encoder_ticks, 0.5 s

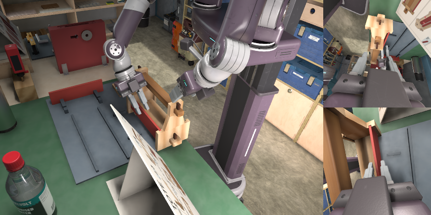R joints -30 68 18 53 36 53 -96, 437 155 100, -31 36 -88, 94 24 -23, 22. L joints 42 15 40 98 39 54 29, 349 298 250, 13 -57 -81, 98 22 1, 56. Torso joints 876. Camera 594 810 656, -26 -73 -63, -95 30 4
1702,2818,2252,2647,2459,2651,957,22,2530,2220,2499,3158,2494,2665,2378,56,876

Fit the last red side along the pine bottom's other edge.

1772,2705,2274,2729,2452,2609,1027,25,2530,2220,2499,3157,2494,2665,2378,56,876
